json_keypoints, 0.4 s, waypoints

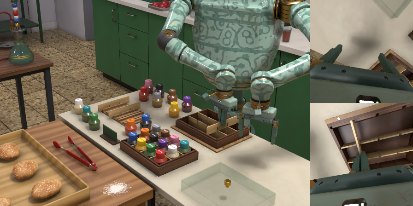R 342 84 68, -1 0 -100, -37 -93 1, 3. L 484 276 119, 0 0 -100, 0 -100 0, 110. Base. Camera 1941 694 916, -79 -46 -41, -50 86 0
{"right": {"points": [343.0, 84.6, 187.9, 346.2, 94.7, 67.8, 337.7, 73.5, 67.9]}, "left": {"points": [484.1, 275.7, 239.3, 484.0, 210.7, 119.3, 483.9, 340.7, 119.3]}, "base": [0.0, 0.0, 0.000]}

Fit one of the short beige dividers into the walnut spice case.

{"right": {"points": [342.7, 84.8, 159.8, 345.7, 93.7, 39.8, 338.2, 75.1, 39.9]}, "left": {"points": [484.0, 275.6, 239.3, 484.0, 210.6, 119.3, 483.9, 340.6, 119.3]}, "base": [0.0, -0.1, 0.000]}
